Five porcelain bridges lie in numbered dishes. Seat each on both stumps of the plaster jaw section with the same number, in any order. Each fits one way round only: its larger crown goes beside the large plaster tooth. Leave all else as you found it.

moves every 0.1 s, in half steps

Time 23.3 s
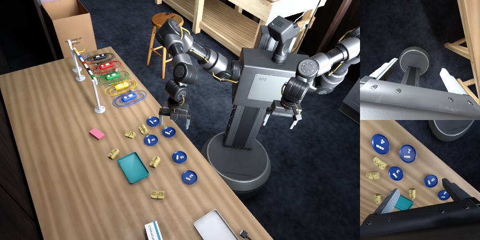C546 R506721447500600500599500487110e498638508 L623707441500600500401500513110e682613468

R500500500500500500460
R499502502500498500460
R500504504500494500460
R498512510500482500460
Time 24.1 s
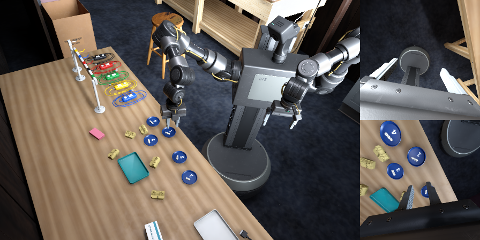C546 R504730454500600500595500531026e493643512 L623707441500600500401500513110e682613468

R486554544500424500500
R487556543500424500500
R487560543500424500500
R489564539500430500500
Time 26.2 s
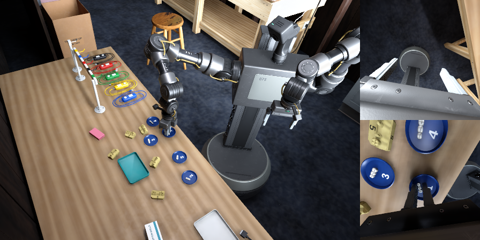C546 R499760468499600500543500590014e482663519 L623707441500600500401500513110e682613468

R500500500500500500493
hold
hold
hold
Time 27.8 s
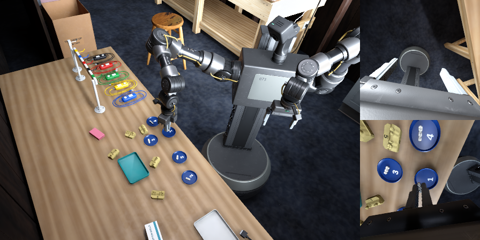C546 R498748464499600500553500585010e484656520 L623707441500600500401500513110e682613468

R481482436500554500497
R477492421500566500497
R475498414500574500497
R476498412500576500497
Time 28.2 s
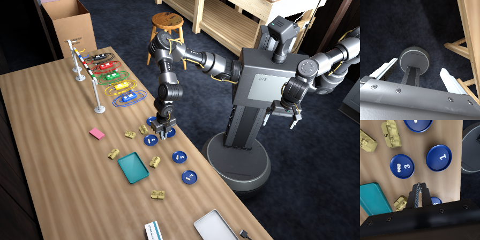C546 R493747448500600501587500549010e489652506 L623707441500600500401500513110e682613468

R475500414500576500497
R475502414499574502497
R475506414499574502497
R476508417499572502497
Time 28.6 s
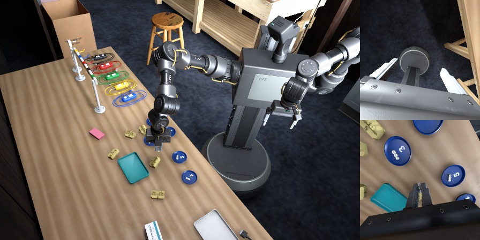C546 R488748430500600502600500497010e495654489 L623707441500600500401500513110e682613468

R480510427497564501500
R483510442497552501500
R488506464500534500500
R495504482500518500500
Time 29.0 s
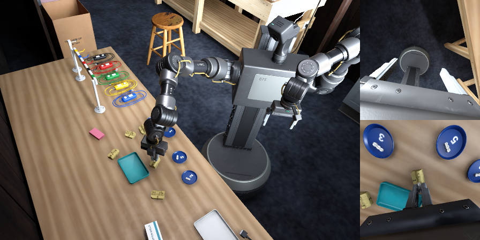C546 R485749419500600502594500465010e500659477 L623707440500600500401500513110e682613468

R499500493
hold
hold
hold
R501502503
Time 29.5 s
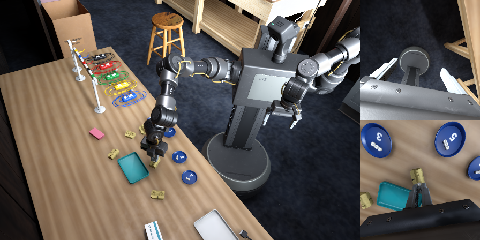C546 R485749418500600501593500463010e500659476 L623707441500600500401500513110e682613468

R502504505
R505504509
R504504511
R502506510
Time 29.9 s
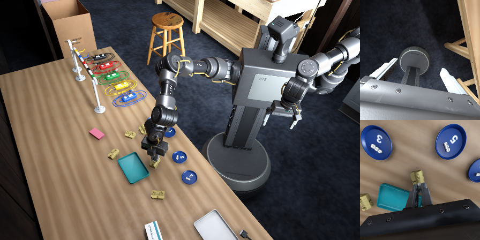C546 R486750420500600501593500464010e499659477 L623707441500600500401500513110e682613468

R503506508
R504506506498500499500
R503508503
R502508501
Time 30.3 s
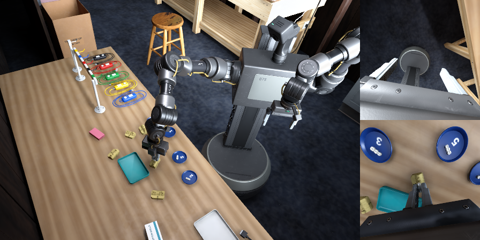C546 R486752421500600500593500464010e497660479 L623707441500600500401500513110e682613468

R500510500
R500510500
R500510500
R500510500
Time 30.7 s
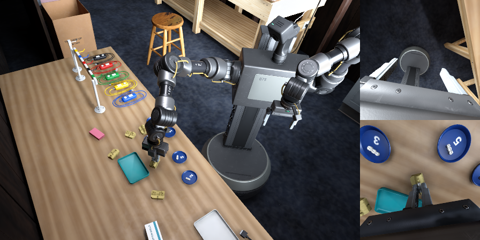C546 R486754421500600501593500464010e497661479 L623707441500600500401500513110e682613468

R500512500
R500512500
hold
hold
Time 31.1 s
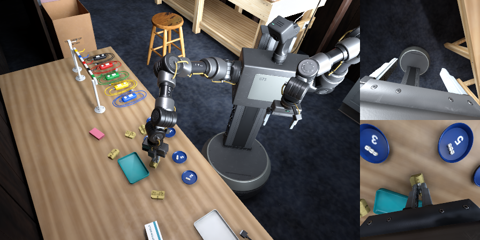C546 R486755421500600500593500464010e497662478 L623707441500600500401500513110e682613468

R500504500502500501510
R500502500502500501505
hold
hold
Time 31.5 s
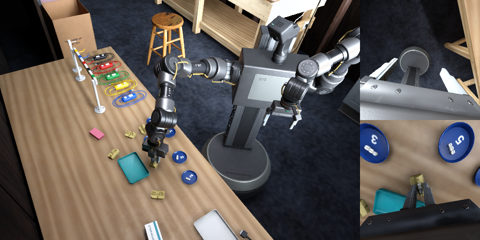C546 R486756421500600501593500464015e497662478 L623707440500600500401500513110e682613468

hold
hold
hold
hold
R500488500
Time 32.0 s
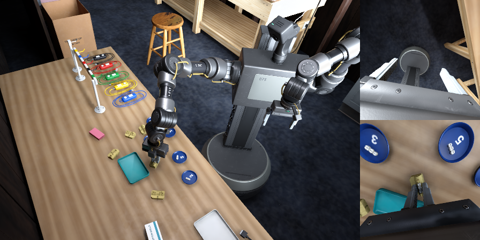C546 R486756421500600501593500464015e497662478 L623707441500600500401500513110e682613468

R502476501
R505468502
R512468503500496500500
R531474510500490500500
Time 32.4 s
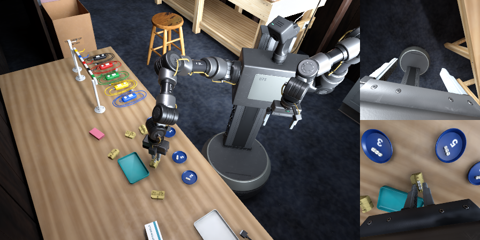C546 R487750421500600501593500465015e498658479 L623707441500600500401500513110e682613468

R552482515500484500500
R576496521500476500500
R588508525498472499500
R583516525498474499500
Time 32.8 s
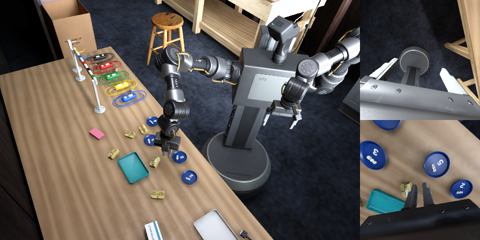C546 R501749425499600500598501480015e498655483 L623707441500600500401500513110e682613468

R570518519500478500500e497504501
R545514512501486498500
R523508506501492498500
R510502502
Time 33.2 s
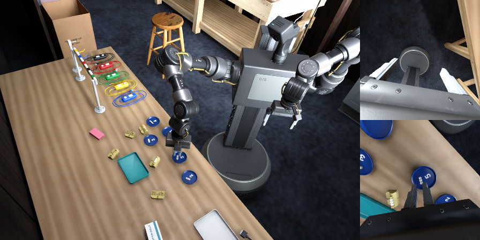C546 R512752428500600500600500491015e497655483 L623707440500600500401500513110e682613468

hold
hold
hold
R499508502500498500500
R500518504
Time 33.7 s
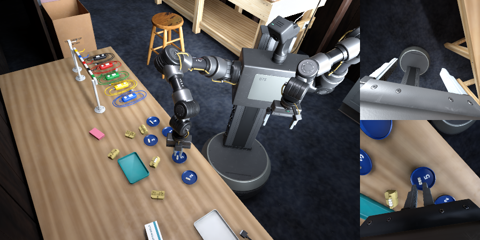C546 R512752429500600500600500492015e497656483 L623707441500600500401500513110e682613468

R500524504500498500500
R501526503500496500500
R501524503
R502520501
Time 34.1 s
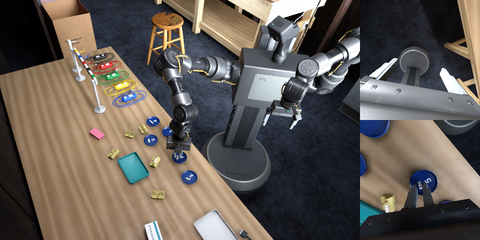C546 R512757429500600500600500494015e497658482 L623707441500600500401500513110e682613468

R500514500
R500510500
hold
hold
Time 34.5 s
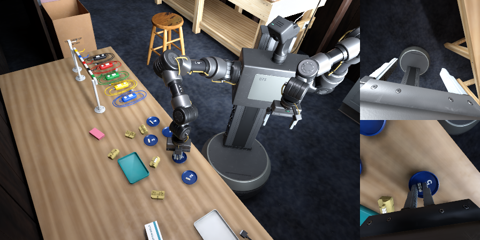C546 R512760429500600500600500494015e496659481 L623707441500600500401500513110e682613468

R500500500500500500493
hold
hold
hold
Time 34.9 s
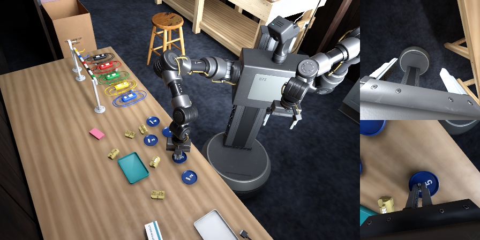C546 R512760429500600500600500494010e496659481 L623707441500600500401500513110e682613468

R502498501500500500496
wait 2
R500500500
hold
R500498500
R500482500
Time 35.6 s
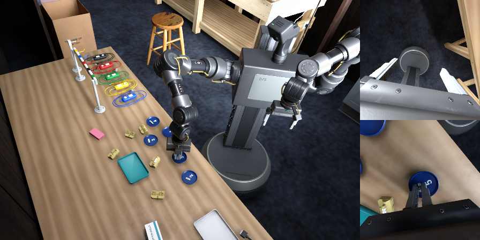C546 R512759429500600500600500494010e496659481 L623707441500600500401500513110e682613468

R499466502
R498456505
R491454509500496500500
R473458525500490500500
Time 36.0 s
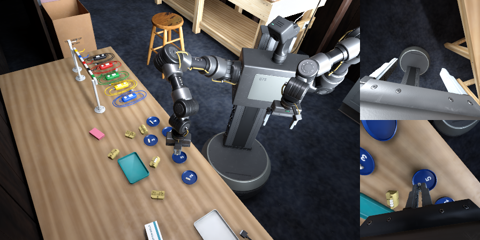C546 R511750431500600500600500496010e497655485 L623707441500600500401500513110e682613468

R451468544500482500500
R431480565500476500500
R417492581500470500500
R410498586502466501500
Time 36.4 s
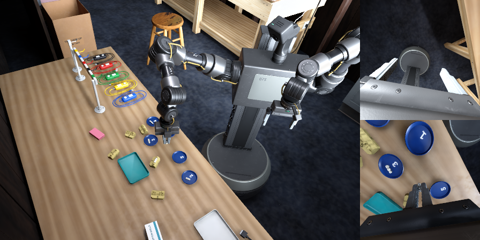C546 R496747445501600499599499515010e489655500 L623707441500600500401500513110e682613468

R406502589502466501500
R409506588502466501500e479510585
R410510586501466503500e489498576
R421508576501472503500e493502563
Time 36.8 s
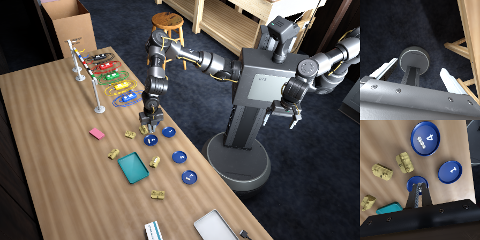C546 R477748463501600499592500539010e484658519 L623707441500600500401500513110e682613468

R437510561501478503500
R458508540501484503500
R476504520
R490500507502498501500
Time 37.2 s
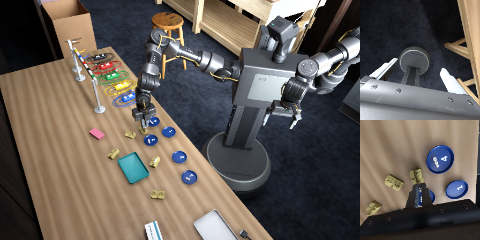C546 R469750470500600500588500547010e482660527 L623707441500600500401500513110e682613468

hold
hold
hold
hold
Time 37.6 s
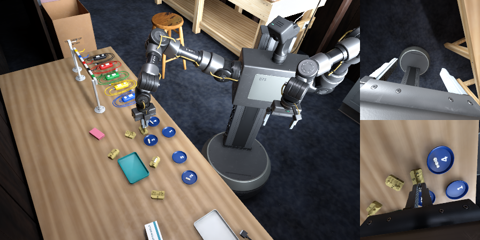C546 R469750470500600500588500547010e483660527 L623707441500600500401500513110e682613468

R498500504
R497502507
R496506509
R496508509499500502500
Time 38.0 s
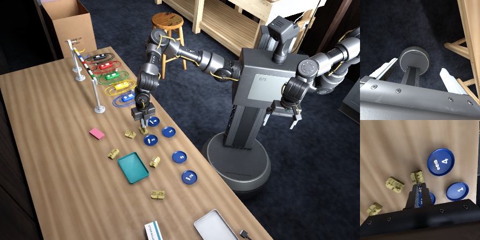C546 R468750472500600500588500547010e482661528 L623707441500600500401500513110e682613468

R497506507
R498506505
R498506504
R499506502
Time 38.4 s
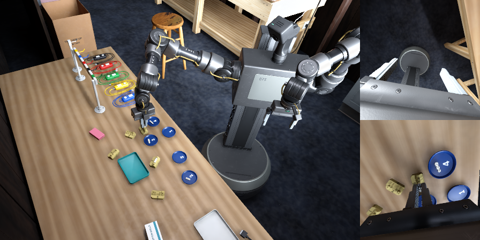C546 R468752473499600500588501547010e482662529 L623707441500600500401500513110e682613468

R499508502
R500510500
R500512500
R500512500
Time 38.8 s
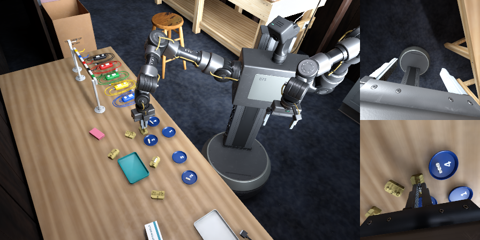C546 R467754473499600500588501547010e481663529 L623707441500600500401500513110e682613468

R502512501
R502512501
hold
hold
R500502500500500500510
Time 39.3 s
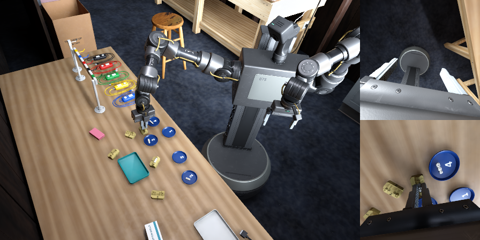C546 R468755473499600500588501547010e481664529 L623707441500600500401500513110e682613468

R500502500500500500505
hold
R500500500
hold
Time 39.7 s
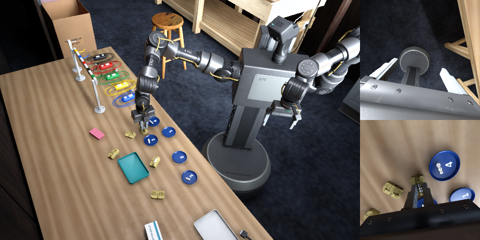C546 R467756473499600500588501547015e481665529 L623707441500600500401500513110e682613468

hold
hold
hold
R500468500
R502434501e522446501
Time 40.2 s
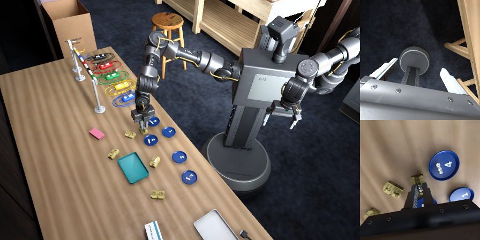C546 R467753473499600500588501547015e481663529 L623707441500600500401500513110e682613468

R504414502e532424502
R509410504
R518418508e534440513
R528434515e536440517
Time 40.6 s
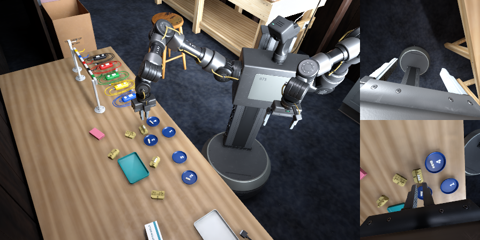C546 R469735473499600499588501547015e488649531 L623707441500600500401500513110e682613468

R535456520e530454520
R536472518
R525488513
R512496508
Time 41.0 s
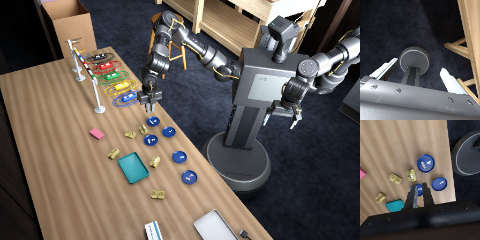C546 R476729477499600499588501547015e493642536 L623707441500600500401500513110e682613468

R504500502501500498500
hold
hold
hold
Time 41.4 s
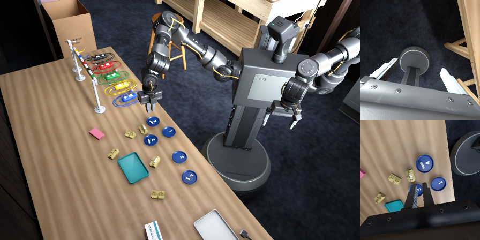C546 R476729477500600500588500547015e493642536 L623707441500600500401500513110e682613468

hold
R503500493496500498500
R510498483491498496500
R516496470486496492500
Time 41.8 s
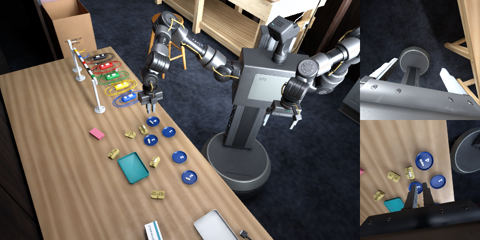C546 R478728475502600496588501548015e492643537 L623707441500600500401500513110e682613468

R522494457481494489500
R528488443475492487500
R536480431469490481500
R543468421462488478500
